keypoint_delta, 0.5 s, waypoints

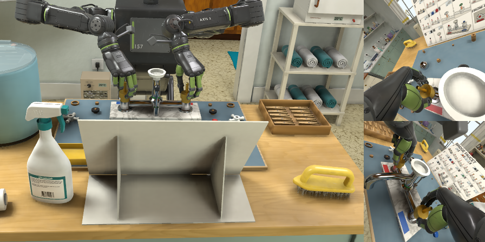R -145 644 1275, 0 100 0, 67 0 -74, 31, tips 15 24 124, 23 70 125, 6 69 125, -10 41 58, -21 41 53. L 57 645 1293, 0 100 -1, -67 1 75, 31, tips 14 -24 124, 24 -69 125, 6 -70 125, -10 -40 59, -21 -39 52. Base. Camera 744, 3 50 86, 100 -7 0

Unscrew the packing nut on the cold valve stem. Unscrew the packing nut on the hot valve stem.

R501500500505500484493500514t502530490i499484495m500486495r499501499l500501498 L500501499506500485495500516t504472491i497514496m501514495r499498498l500499499 B500500500
